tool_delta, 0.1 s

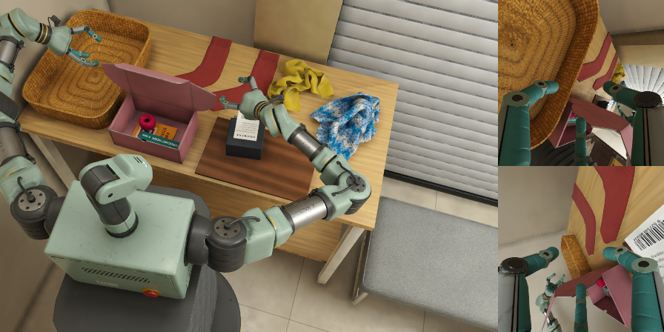R 2 1137 894, -49 46 74, -32 69 -65, 76, tips 0 -46 147, 40 23 147, -40 23 147. L -475 1122 1044, 69 69 23, 42 -63 65, 77, tips 0 46 147, 41 -23 146, -40 -23 146. Base. Camera 2128, 3 87 49, 100 -4 0

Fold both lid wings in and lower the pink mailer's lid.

R490503508500501501501t500500499i500500500m500500500 L492502507501499500500t500500499i500499500m500499500 B500500500
